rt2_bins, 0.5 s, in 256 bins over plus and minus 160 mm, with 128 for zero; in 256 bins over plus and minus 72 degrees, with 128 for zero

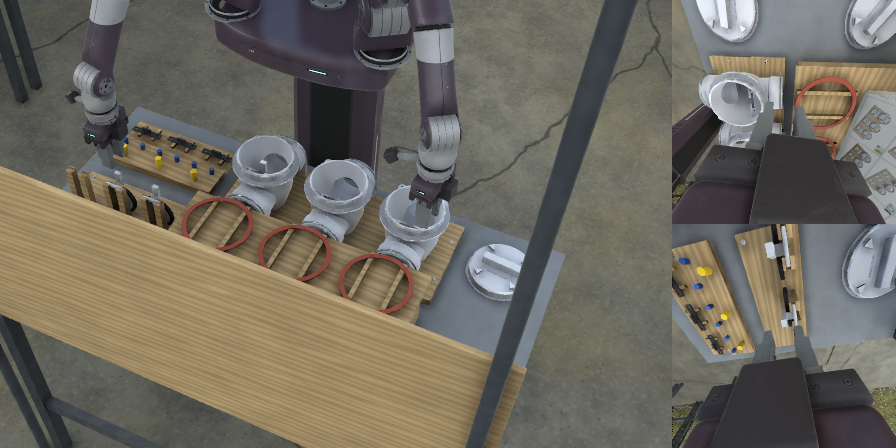R 468 -282 190, -1 0 -100, 100 0 -1, 30. L 408 433 283, 0 0 -100, 99 -17 0, 30. Base. Camera 1531 697 1559, -61 -25 -76, -41 91 3

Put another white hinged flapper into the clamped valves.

0 129 129 106 128 128 129 175 128 128 128 128 128 128 174 128 128 128
